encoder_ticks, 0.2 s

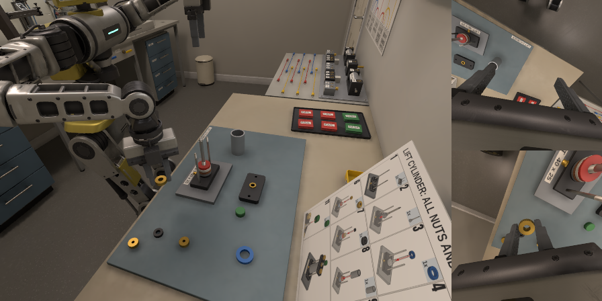R joints 91 89 -101 112 -94 81 -90, 343 -424 124, 0 0 -100, 91 40 0, 28. L joints 113 8 -83 82 -69 102 -102, 403 -26 359, 0 0 -100, 0 100 0, 110. Torso joints 430. Base. Camera 553 -843 526, -8 80 -60, 100 7 -5
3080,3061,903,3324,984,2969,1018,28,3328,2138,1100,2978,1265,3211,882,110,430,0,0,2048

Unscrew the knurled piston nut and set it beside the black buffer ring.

3015,3078,865,3306,944,2873,1209,0,3328,2137,1100,2978,1265,3211,882,110,430,0,0,2048
